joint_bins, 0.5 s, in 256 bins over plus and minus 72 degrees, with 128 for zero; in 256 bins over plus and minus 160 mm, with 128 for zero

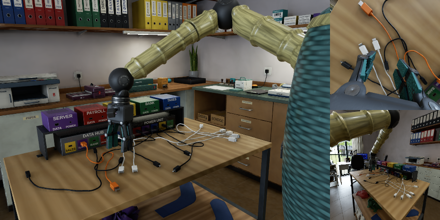R joints 122 26 47 103 -61 -53 -35, 741 -52 77, 1 12 -99, 100 3 1, 58. Torso joints 608. Base. Camera 132 565 398, 54 -81 -23, -84 -55 -2

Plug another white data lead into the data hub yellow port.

123 134 137 137 123 117 71 132 127 128 128 128
